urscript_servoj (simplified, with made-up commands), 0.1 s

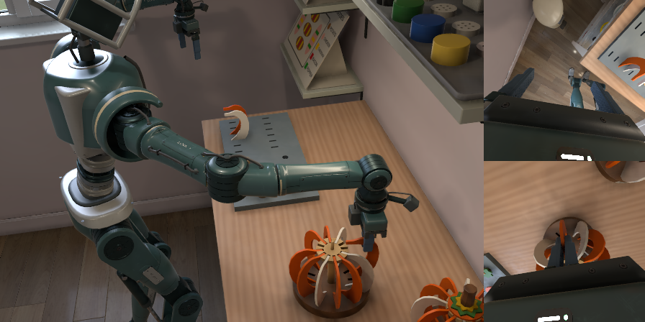R joints 90 76 -94 52 -87 87 3, 408 -666 1001, 0 0 -100, -46 -89 0, 5. L joints 107 64 -97 99 -81 98 -145, 453 344 1106, 0 0 -100, 0 -100 0, 110. Torso joints 452. Base. Camera -226 -1319 1902, 37 72 -59, 86 -50 -7
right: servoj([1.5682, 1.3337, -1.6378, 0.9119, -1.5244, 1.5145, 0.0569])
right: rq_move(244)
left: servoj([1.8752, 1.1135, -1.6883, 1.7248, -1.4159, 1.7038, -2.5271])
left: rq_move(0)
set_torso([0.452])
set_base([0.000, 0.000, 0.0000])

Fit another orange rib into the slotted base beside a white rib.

right: servoj([1.5637, 1.3316, -1.6373, 0.9108, -1.5228, 1.5094, 0.0574])
right: rq_move(255)
